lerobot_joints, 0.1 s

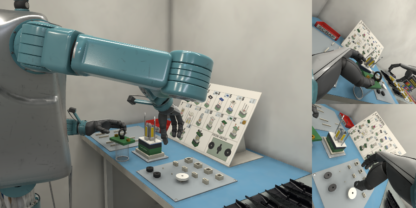R joints 83 45 -98 121 36 -62 65, 468 -119 135, 7 -3 -100, 91 42 5, 54, tips 15 14 125, 23 82 125, 6 84 125. L joints -15 21 -1 103 120 -38 -15, 391 160 100, 19 -98 -2, -98 -19 0, 66, tips 15 -9 124, 24 -89 125, 6 -90 125. Torso joints 340. Base. Camera -91 -911 455, 52 83 -21, 85 -53 1
{"right_j1.pos": 83.3, "right_j2.pos": 44.7, "right_j3.pos": -98.3, "right_j4.pos": 120.8, "right_j5.pos": 35.7, "right_j6.pos": -61.8, "right_j7.pos": 65.3, "right_grip.pos": 57, "right_thumb_x.pos": 15.2, "right_thumb_y.pos": 13.7, "right_thumb_z.pos": 124.5, "right_index_x.pos": 23.3, "right_index_y.pos": 81.9, "right_index_z.pos": 125.3, "right_middle_x.pos": 6.2, "right_middle_y.pos": 84.2, "right_middle_z.pos": 125.3, "left_j1.pos": -15.4, "left_j2.pos": 20.6, "left_j3.pos": -0.7, "left_j4.pos": 102.8, "left_j5.pos": 119.9, "left_j6.pos": -37.5, "left_j7.pos": -15.1, "left_grip.pos": 68, "left_thumb_x.pos": 15.2, "left_thumb_y.pos": -9.0, "left_thumb_z.pos": 124.2, "left_index_x.pos": 23.9, "left_index_y.pos": -88.7, "left_index_z.pos": 125.4, "left_middle_x.pos": 6.5, "left_middle_y.pos": -90.5, "left_middle_z.pos": 125.2, "t1.pos": 340.3, "forward.pos": 0.0, "left.pos": 0.0, "turn_left.pos": 0.0}

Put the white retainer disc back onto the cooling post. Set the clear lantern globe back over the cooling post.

{"right_j1.pos": 79.9, "right_j2.pos": 45.4, "right_j3.pos": -97.9, "right_j4.pos": 119.6, "right_j5.pos": 32.4, "right_j6.pos": -65.5, "right_j7.pos": 72.8, "right_grip.pos": 49, "right_thumb_x.pos": 15.7, "right_thumb_y.pos": 20.4, "right_thumb_z.pos": 123.6, "right_index_x.pos": 23.3, "right_index_y.pos": 77.5, "right_index_z.pos": 125.2, "right_middle_x.pos": 6.3, "right_middle_y.pos": 77.7, "right_middle_z.pos": 124.8, "left_j1.pos": -16.6, "left_j2.pos": 16.7, "left_j3.pos": -1.1, "left_j4.pos": 99.7, "left_j5.pos": 122.4, "left_j6.pos": -39.2, "left_j7.pos": -21.6, "left_grip.pos": 70, "left_thumb_x.pos": 15.1, "left_thumb_y.pos": -5.8, "left_thumb_z.pos": 124.2, "left_index_x.pos": 23.9, "left_index_y.pos": -88.6, "left_index_z.pos": 125.4, "left_middle_x.pos": 6.5, "left_middle_y.pos": -88.1, "left_middle_z.pos": 125.2, "t1.pos": 341.3, "forward.pos": 0.1, "left.pos": 0.0, "turn_left.pos": 0.0}
